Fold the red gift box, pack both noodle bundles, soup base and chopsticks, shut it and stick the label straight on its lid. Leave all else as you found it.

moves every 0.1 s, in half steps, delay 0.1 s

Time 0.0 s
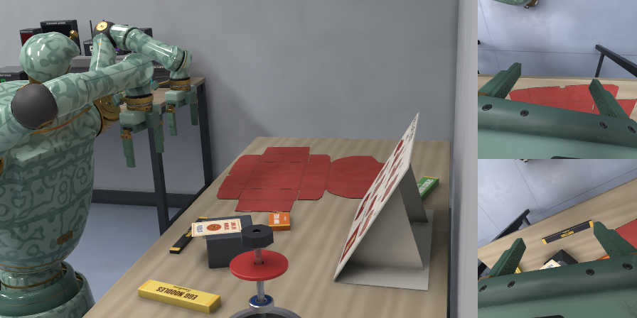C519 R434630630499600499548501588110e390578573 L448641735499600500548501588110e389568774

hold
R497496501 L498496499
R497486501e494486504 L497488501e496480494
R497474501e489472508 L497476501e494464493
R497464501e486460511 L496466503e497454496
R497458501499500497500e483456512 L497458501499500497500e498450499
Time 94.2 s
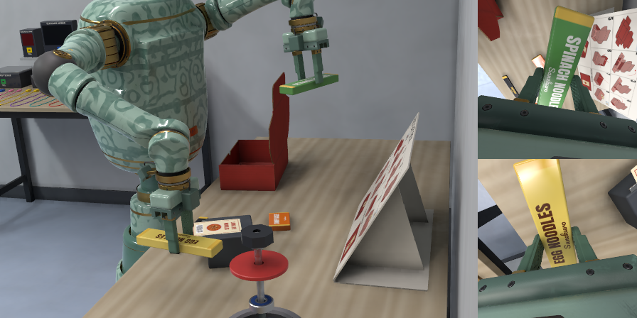C519 R462650545500600500543500590045e402562574 L539592652508599492570488430046e534532727

B465491560
B460490568
B457489574
B456488576
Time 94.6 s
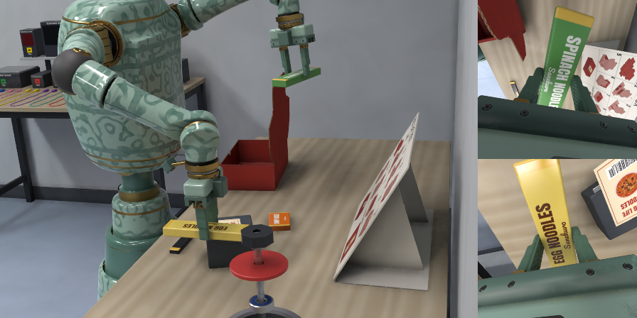C519 R476650559500600500526500597045e412562576 L532592678510599493582488444046e515532749

B456488576
B458489572
B461490567
B466491559
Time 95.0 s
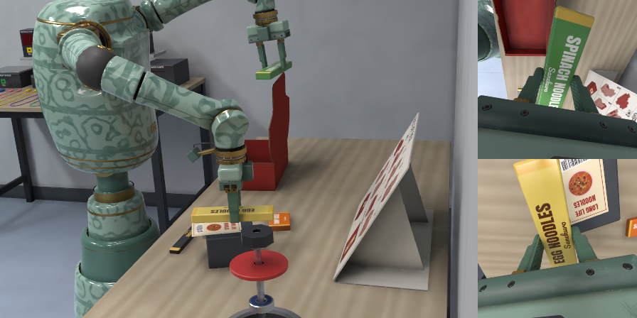C519 R489649578500600500504500600045e423562580 L518592706511599495592488463046e485532773

R500498500 B471493550
B478495538
B486497524
B494499510
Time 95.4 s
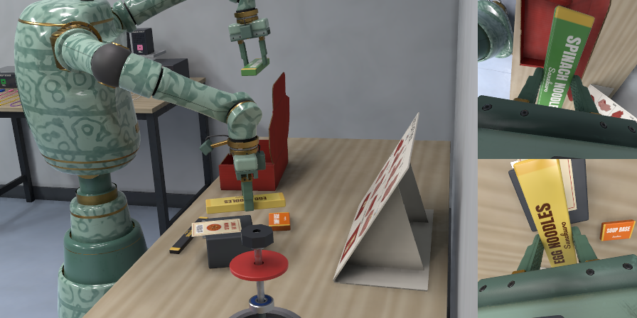C519 R495649591500600500491500600045e431562585 L506592722512599497596488476046e462532784

hold
hold
L499498502
hold
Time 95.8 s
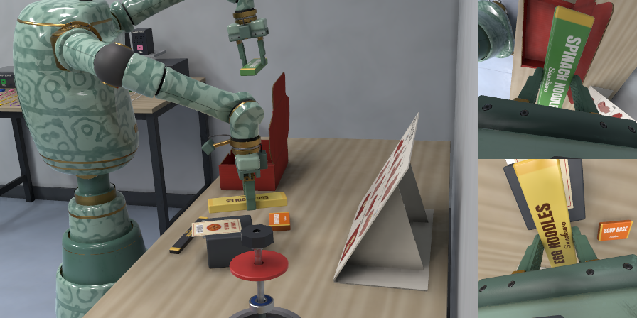C519 R496649592500600500490500599045e431562586 L506592723512599497597488477046e460532785

hold
hold
L499544502
L499592502
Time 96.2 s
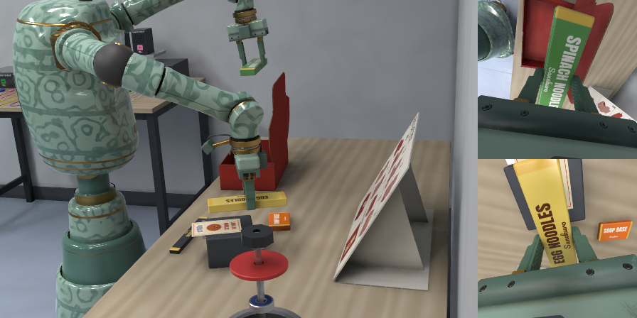C519 R496649592500600500490500599045e431562586 L506593723512599497597488477046e460532786

L501614503
L501612503500498500500
L501610503
L499610502e511562496
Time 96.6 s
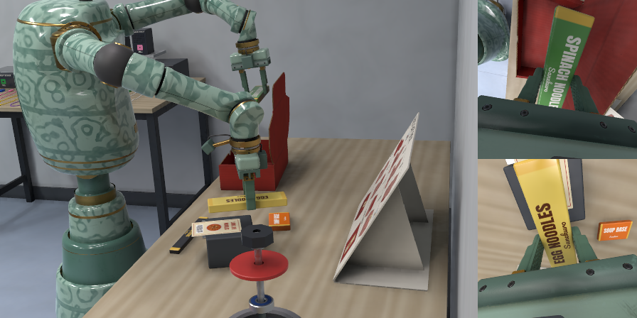C519 R496649592500600500490500599045e431562586 L506617723511599498597488478046e463544786

L499610502e508562493
L500612504e506564487
L500610504
L499602502
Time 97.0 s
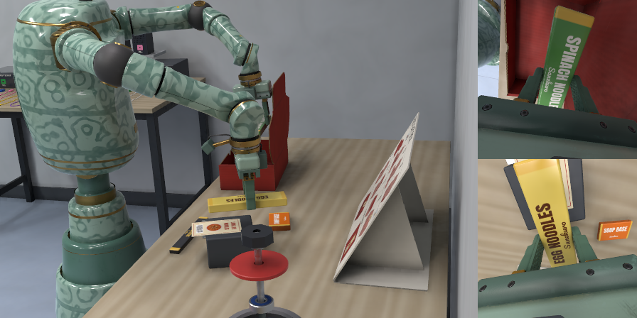C519 R496649592500600500490500599045e431561586 L506641724511599497597489478046e465558784

L499564502
L499520502
hold
hold
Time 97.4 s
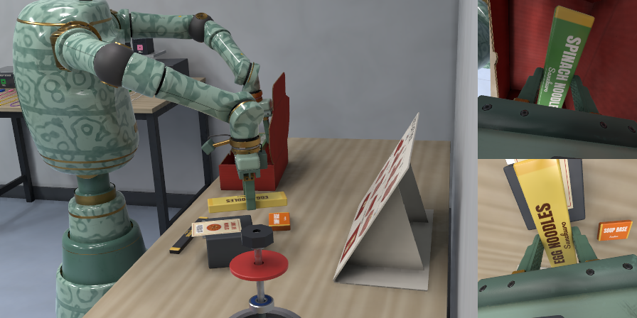C519 R496649592500600500490500599045e431561586 L506652724512599497597488478046e465567782

L504540500
L509582500
L504600500
L502592501
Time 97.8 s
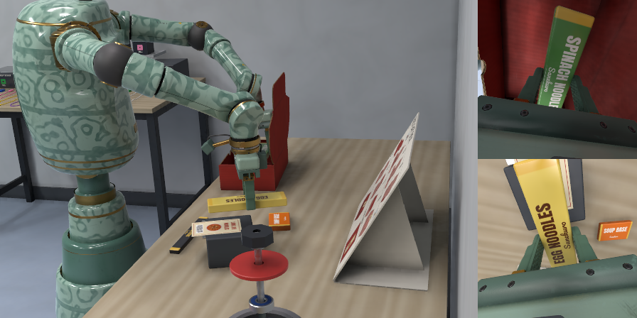C519 R496649592500600500490500599045e431561586 L507664724511599497597489478046e465574780

L497568501
L497540501e494524484
L500518500501500498500
L500506500501500498510
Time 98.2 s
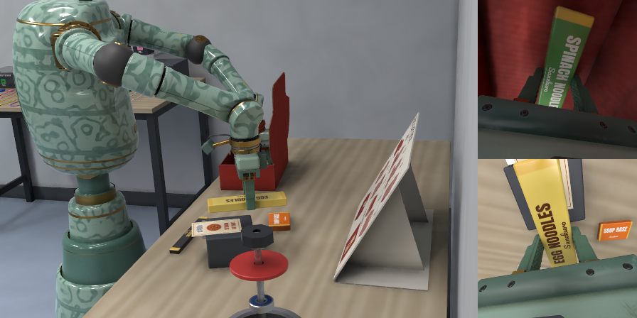C519 R496649592500600500490500599045e431561586 L507676724512599497597488478046e462584775

L500504500500498500508
hold
hold
hold
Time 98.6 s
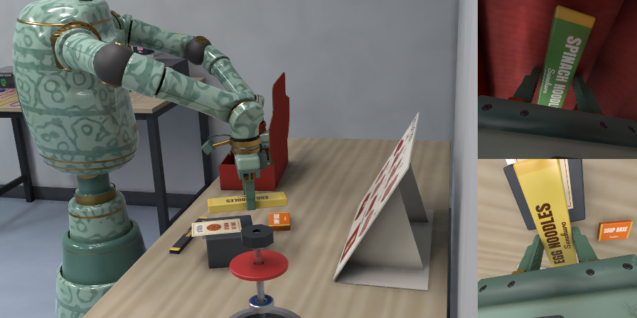C519 R496649592500600500490500599045e431561586 L507677724511599497597488479054e462585774

hold
hold
R487498545500488500500 L499456502
R476498588500476500500 L500414500
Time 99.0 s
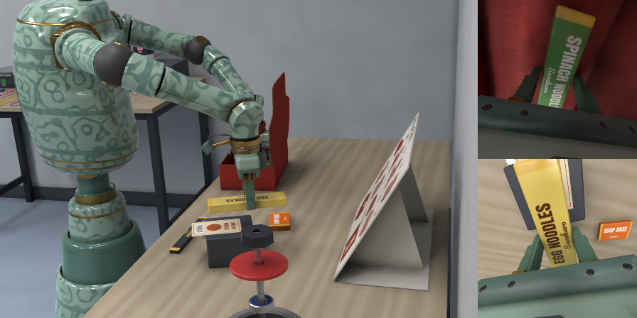C519 R496649592500600500489500599045e431561586 L507676724511599497597488479054e462585774

R473496609500472500500 L499394502
R473498609500472500500 L497400507e511426532
R471500608500472500500 L486418538
R472500606500472500500e529492518 L476440573
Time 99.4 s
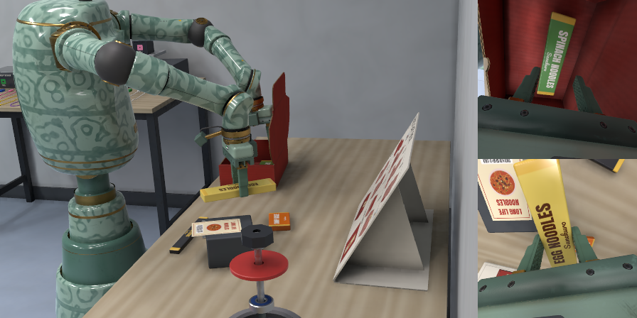C519 R490650615500600500469500595045e432561586 L507655725512599497597487479054e465571781

R473498609500472500500e537490524 L471450593
R471498608500472500500e540496528 L472452597
R472500606500472500500e545500535 L471452595
R472500606502472501500e551496542 L471450593
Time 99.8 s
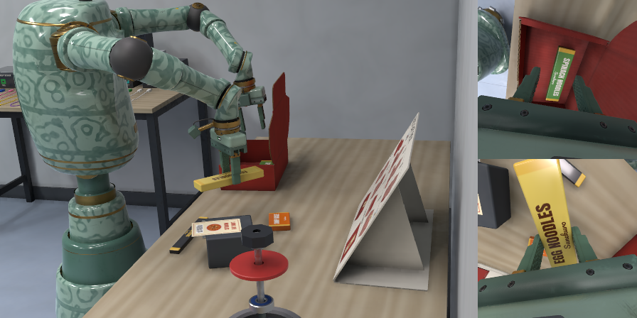C519 R485650638500600499450501587045e439560591 L501645744512599497597487479054e462560800

R475500608502470501500 L471452595
R482498609500470500500 L470456590
R494498610500472500500 L480472557
R505500606500472500500 L492490521
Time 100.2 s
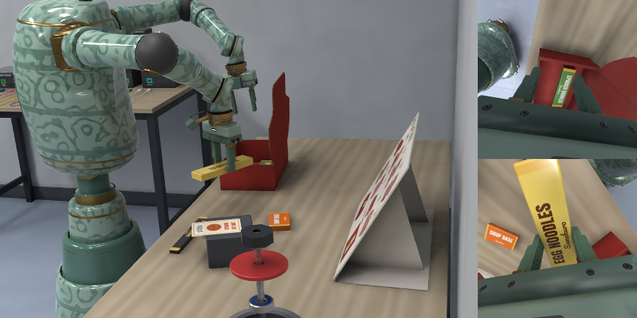C519 R480650661500600499432501574045e451559602 L496635762512599497597487479054e452553818

R515500604502472501500 L499498502
R518498606502472501500
R519496609500472500500
R519498609501472498500
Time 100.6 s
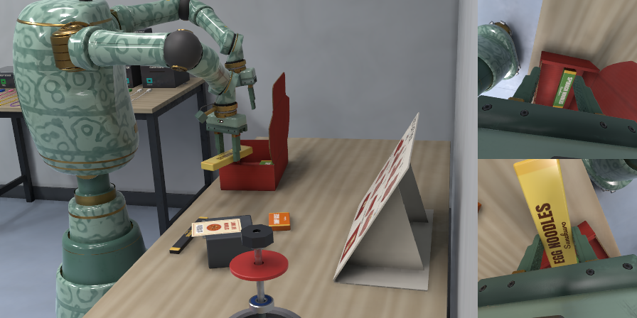C519 R484650684500600500419500558045e463561620 L495635763512599498597488479054e451553820

R520500607501472498500
R520498607502472501500
R520498607502472501500
R520500607501472498500
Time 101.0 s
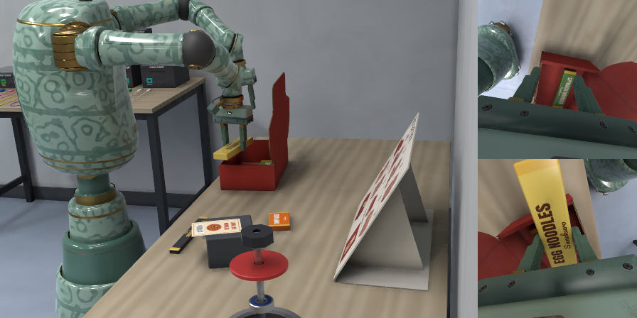C519 R488650707499600500408499540045e470565641 L495635763512599498597488479054e451553820

R520510602501474498500
R519516591501476498500
R512512554
R505504518501496498500
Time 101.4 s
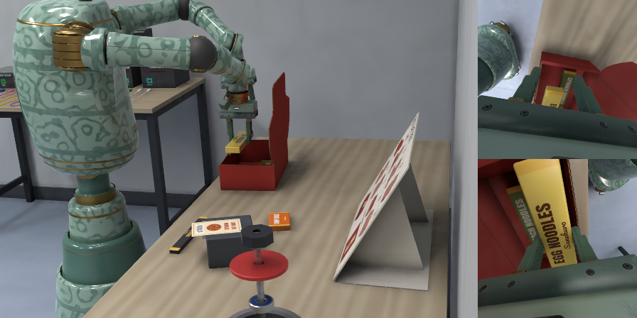C519 R492653728499600500402499522045e470571662 L495635763512599498597488479054e451553820

L498498499
hold
hold
hold
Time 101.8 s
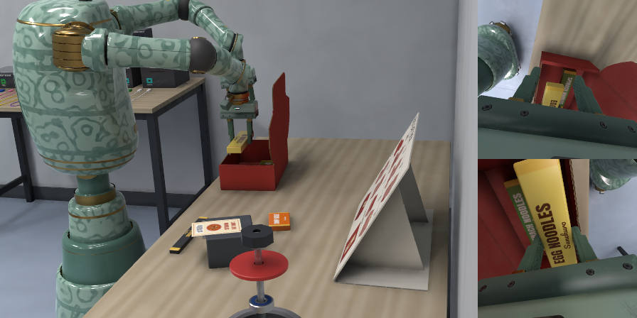C519 R492653728500600500402500522045e469572665 L495635763512599498597488479054e451553820

hold
R501496498
hold
R500498500
hold
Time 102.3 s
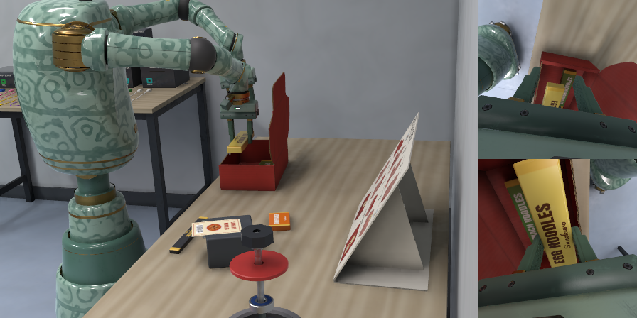C519 R492653728500600500402500522045e470572664 L495635763512599498597488479054e451553820

hold
R501542498
R502586496e487554518
R502606496e481566526
R503600499
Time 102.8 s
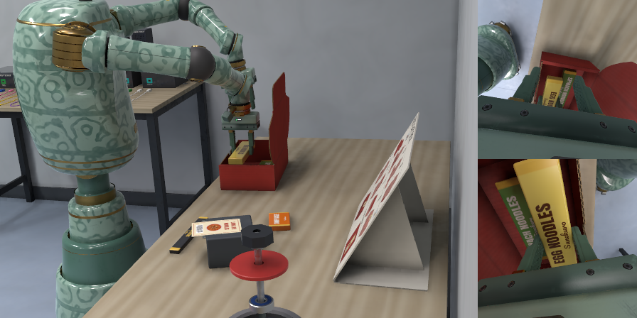C519 R493665728500600500402500522045e468578666 L495635763512599498597488479054e451553820

R498574499
R498542499
R500516500
R500506500501500498509
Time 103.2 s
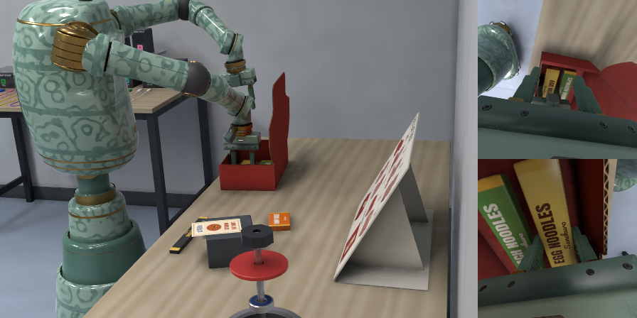C519 R493678728500600500402500522045e464588671 L495635763512599498597488479054e451553820

hold
R498500499500500500500
R500498500
R500498500
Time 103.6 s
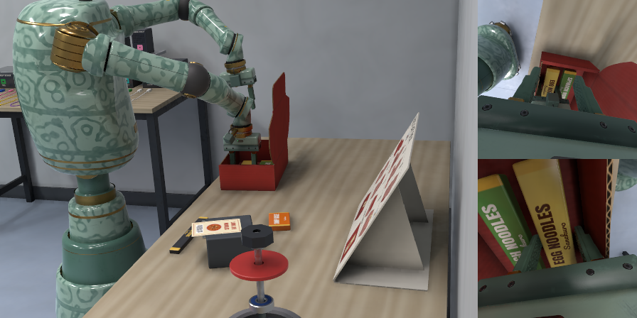C519 R493679728500600500402500522054e464589671 L495635763512599498597488479054e451553820

hold
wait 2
R498454499
R497408496
R498394477500498500500e531422453
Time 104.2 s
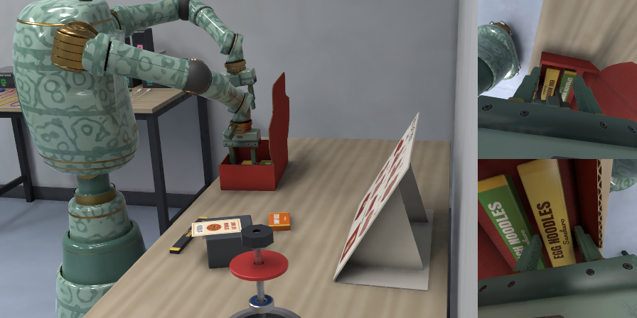C519 R493673728500600500402500522054e465587670 L495635763512599498597488479054e451553820

R495408455500496500500
R493438426500496500500
R491468403499496502500
R491488389499496502500
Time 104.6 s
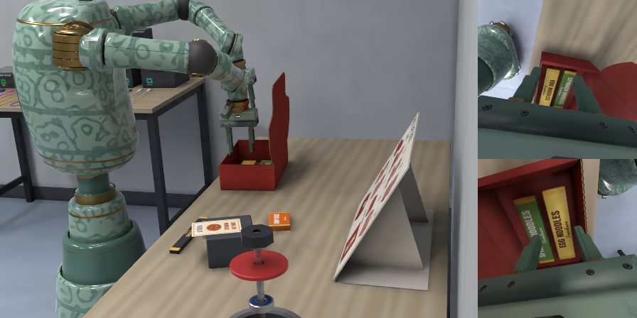C519 R492657717501600501402501519054e470572656 L495635763512599497597488479054e451552820

R491496389499494502532
R491498389500494500500
R491498389498494499500
R491500389
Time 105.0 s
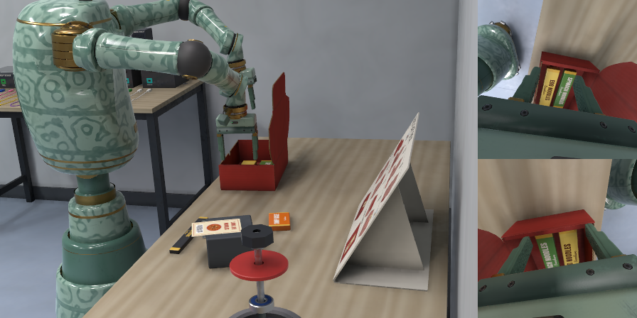C519 R490656693501600501401501515086e468569634 L495635763512599497597488479054e451552820

R491500389499496502500e464488412
R491500389499494502500
R492498392500494500500
R498500393500494500500
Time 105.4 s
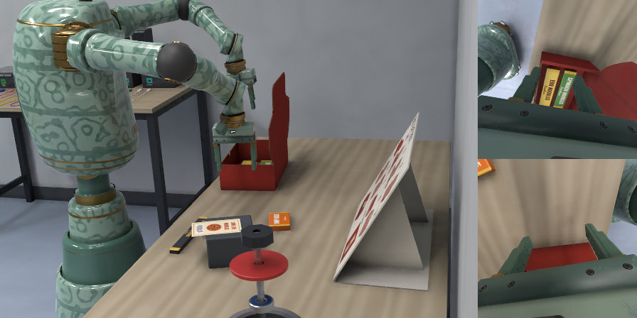C519 R488656670500600500401500511086e460567614 L495635763512599497597488479054e451553820

R509500393
R529500401497496501500
R552500410498494499500
R572500423498494499500
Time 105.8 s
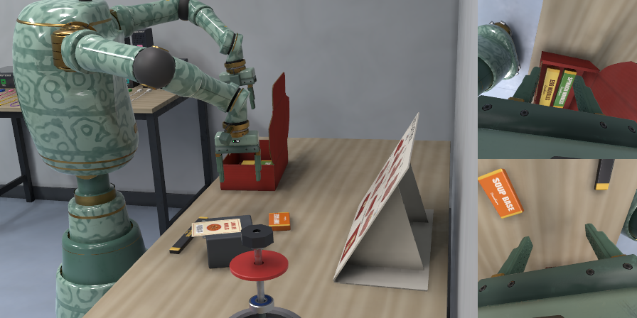C519 R492656648500600500400500508086e449567600 L495635763512599498597488479054e451553820

R583500433500496500500
R584512445500496500500
R573524453498496499500e528520535
R546518473e518512526
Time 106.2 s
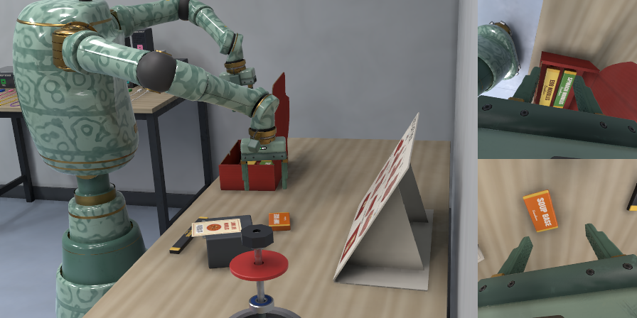C519 R509658634499600500400499504086e451570602 L495635763512599498597488479054e451553820

hold
hold
hold
hold
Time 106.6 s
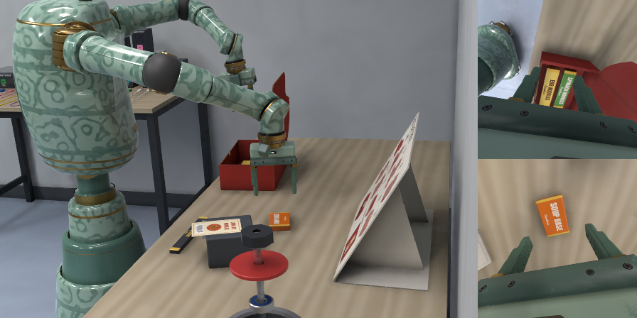C519 R512659632500600500400500504086e453571605 L495635763512599498597488479054e451552820

hold
R505530494
R511562490
R509580491
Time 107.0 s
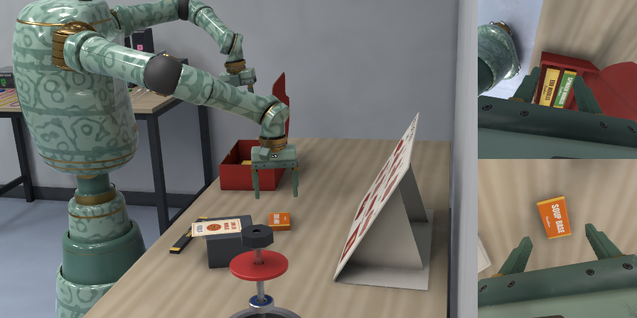C519 R513664631500600500400500504086e454573606 L495635763512599498597488479054e451552820

R506576496
R501558498
R500538500
R500520500
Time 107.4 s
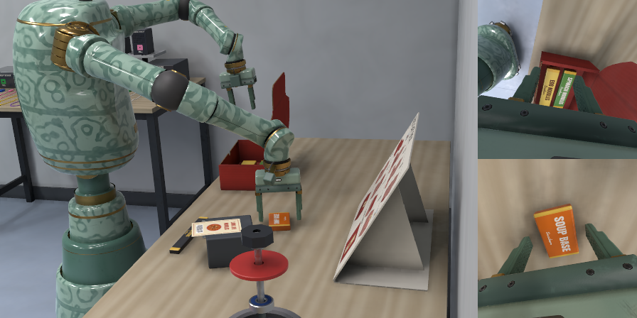C519 R514678630500600500400500504086e456583613 L495635763512599498597488479054e451553820

hold
hold
R497498501500500500477
hold
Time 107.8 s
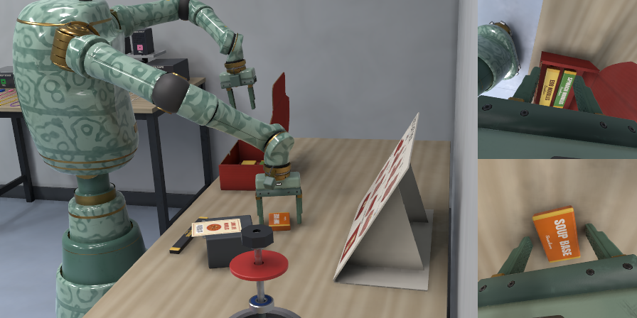C519 R514679630500600500400500504086e456585614 L495635763512599498597488479054e451552820

R500500500
hold
hold
hold
R499498502501500498488
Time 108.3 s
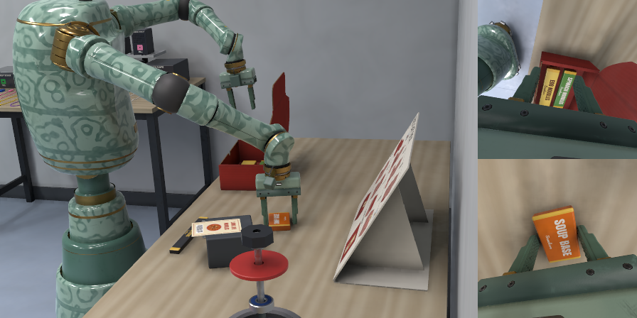C519 R514679630500600500400500504063e456585614 L495635763512599498597488479054e451553820

hold
hold
R499500497
hold
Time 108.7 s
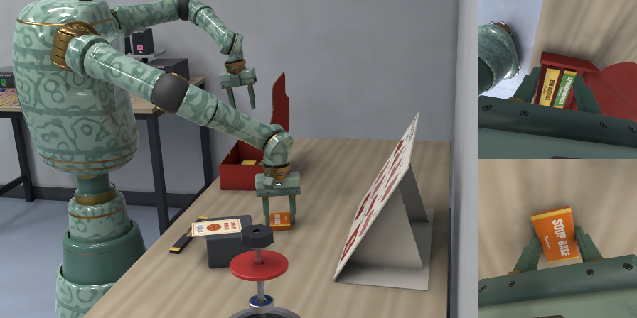C519 R515679630501600500400501504053e455584614 L495635763512599498597488479054e451553820

hold
hold
R497452501e501464479
R496406503e495434460
R488384512500502500500
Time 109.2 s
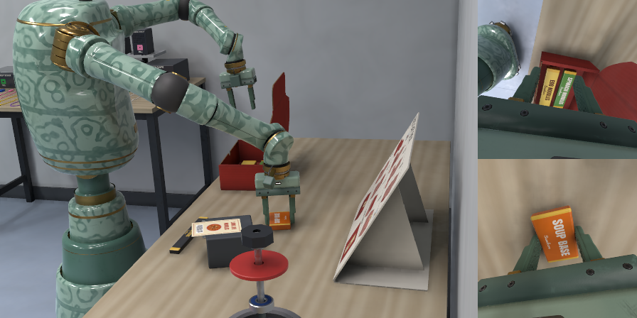C519 R514676630500600500400500503053e455582612 L495635763512599498597488479054e451553820

R476394528
R457424553501504503500
R441454574501506503500
R429476584499506502500
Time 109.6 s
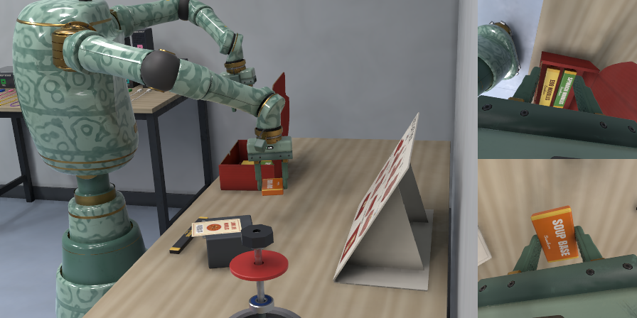C519 R510656636501600500400501505053e452569604 L495635763512599498597488479054e451553820

R427488589500504500500e506480505
R426496591502504501500
R428496592502506501500
R431496594499506502500
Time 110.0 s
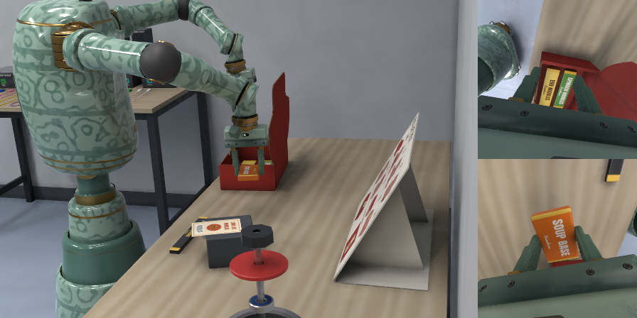C519 R495653654501600500400501509053e453565604 L495635763512599498597488479054e451553820

R443496597499504502500
R468496604502504501500
R492496609502506501500
R520496607
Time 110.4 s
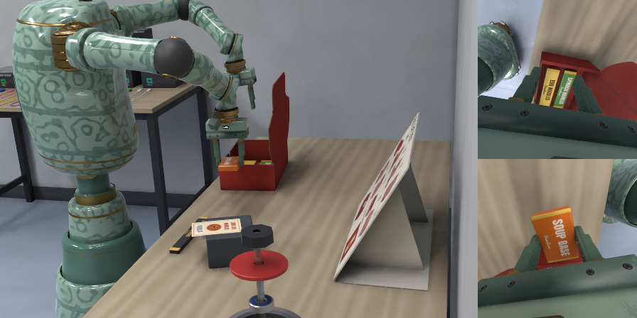C519 R484652675501600500401501513053e460564614 L495635763512599498597488479054e451553820

R540496603500504500500
R549496601502506501500
R555494599502506501500
R556494597500504500500
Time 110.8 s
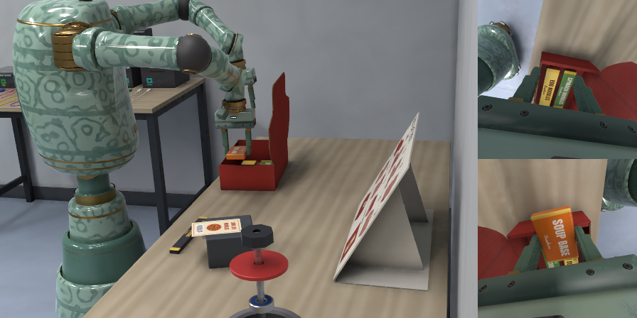C519 R491652697500600500401500517053e469566635 L495635763512599498597488479054e451553820

R557498598501504498500
R555508595501506498500
R551514584
R531510552501502498500
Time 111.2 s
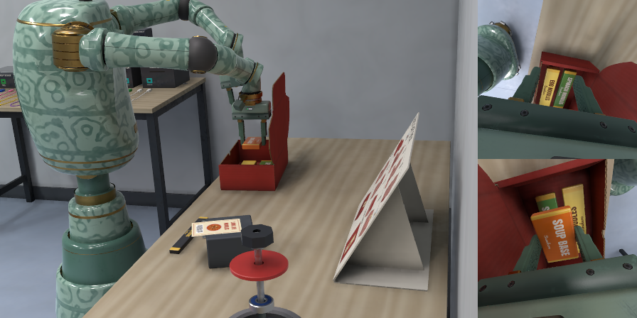C519 R503652718499600499402500521053e470571659 L495635763512599498597488479054e451553820

hold
hold
hold
hold
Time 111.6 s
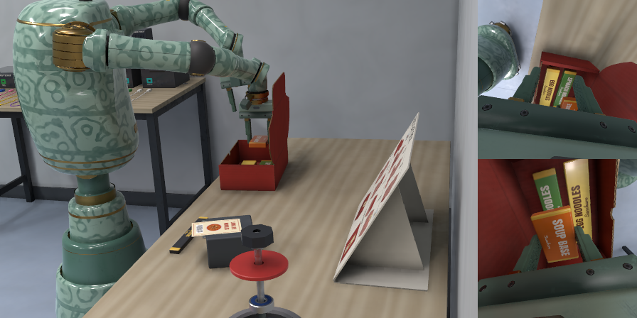C519 R507653725500600500402500522053e469574668 L495635763512599498597488479054e451553820

hold
R505532498
R508566497
R505584498e479552534
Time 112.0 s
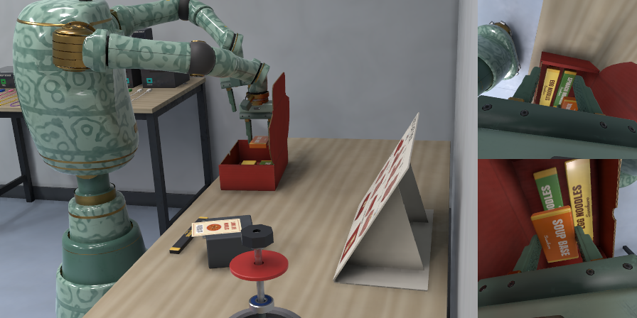C519 R507655725500600500402500522053e468576669 L495635763512599498597488479054e451553820

R502580501
R500562500
R498538499
R500518500
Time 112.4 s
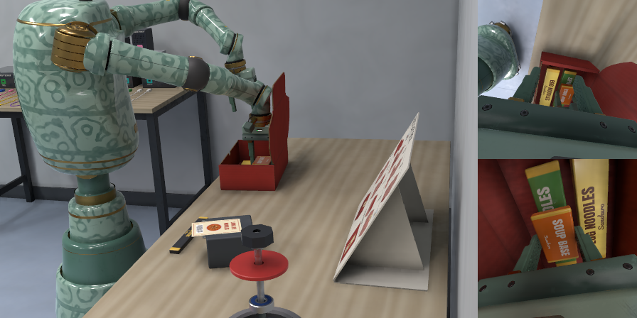C519 R508671725500600500402500522053e463586676 L495635763512599498597488479054e451553820

R500506500500500500509
R498502499500500500500
hold
hold
